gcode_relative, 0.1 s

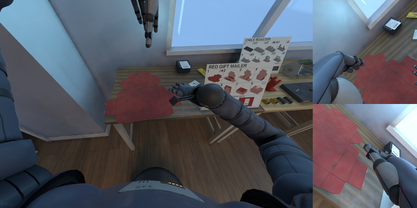R 463 -84 997, 11 3 -99, 96 27 12, 28, tips 56 104 75, 27 140 101, 5 153 102, -18 145 97, -39 120 88. L 480 53 1286, -1 -1 -100, -100 3 0, 96, tips 15 12 123, 21 -106 124, 4 -106 125, -13 -107 122, -28 -104 102. Base. Head 5 52. Camera 125 6 1404, 61 5 -79, 9 -100 0

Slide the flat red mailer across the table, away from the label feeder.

T1 G91 G1 X0.0 Y0.0 Z0.0 A0.0 B0.0 C0.0 S28.3
T2 G91 G1 X4.8 Y0.4 Z-5.3 A-0.7 B0.2 C-1.3 S96.0
